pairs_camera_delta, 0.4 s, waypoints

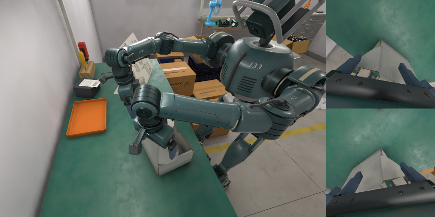R -118 -11 659, 15 74 66, -7 -66 75, 108. L -18 119 517, 9 64 76, -79 -42 45, 108. Base. Camera 632, 3 -75 -66

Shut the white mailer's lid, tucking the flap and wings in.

R: position x=+17 y=+8 z=-3 rotation rx=-0.1 ry=+7.2 rz=+0.0 | L: position x=+3 y=-10 z=+15 rotation rx=+4.2 ry=-2.2 rz=-5.6 | base forward=+0 left=+0 turn_left=+0.0
